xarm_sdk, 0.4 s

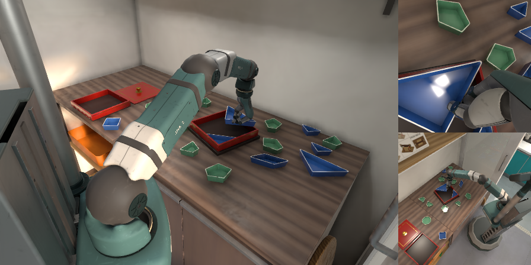R 535 452 80, -48 38 -80, 59 -54 -61, 0, tips 35 51 120, 22 50 123, 5 41 64. Base. Camera 97 -377 640, 27 79 -56, 95 -32 1
arm.set_servo_cartesian([534.8, 452.2, 79.8, -142.7, 2.0, 49.1])
arm.set_gripper_position(0)
arm.move_thumb(35.3, 51.0, 119.9)
arm.move_index(21.7, 49.9, 122.8)
arm.move_middle(5.3, 40.6, 63.6)
base.move(0.0, 0.0, 0.0)

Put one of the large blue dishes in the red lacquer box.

arm.set_servo_cartesian([534.5, 452.1, 77.4, -142.9, 1.6, 48.6])
arm.move_thumb(24.2, 60.7, 116.4)
arm.move_index(21.3, 45.7, 121.5)
arm.move_middle(5.3, 40.6, 63.5)
base.move(0.1, 0.0, 0.0)
